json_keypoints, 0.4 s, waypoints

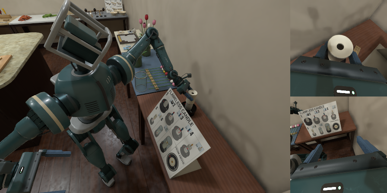R 289 -298 335, 56 68 -48, 78 -63 2, 110. L 438 496 165, 81 9 -57, 11 -99 0, 59. Base. Camera 591 -271 817, -44 59 -68, 80 60 1
{"right": {"points": [221.5, -379.7, 392.5, 238.0, -257.4, 334.3, 339.1, -339.0, 336.6]}, "left": {"points": [340.7, 484.7, 234.2, 442.9, 456.8, 165.5, 433.8, 534.9, 165.3]}, "base": [0.0, 0.0, 0.000]}

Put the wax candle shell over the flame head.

{"right": {"points": [221.4, -379.8, 392.5, 237.9, -257.5, 334.3, 339.1, -339.1, 336.6]}, "left": {"points": [340.3, 485.0, 226.4, 442.0, 462.0, 157.9, 434.7, 529.6, 158.1]}, "base": [0.1, 0.0, 0.000]}
